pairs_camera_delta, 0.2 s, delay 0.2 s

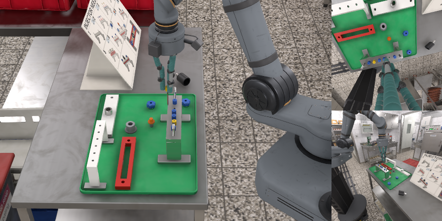R 5 -73 1492, 2 77 64, -47 -56 69, 12. Camera 1090, -3 -77 -63

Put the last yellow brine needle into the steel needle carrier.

position x=+21 y=-9 z=+10 rotation rx=+0.1 ry=+0.2 rz=-0.3 grip=-4
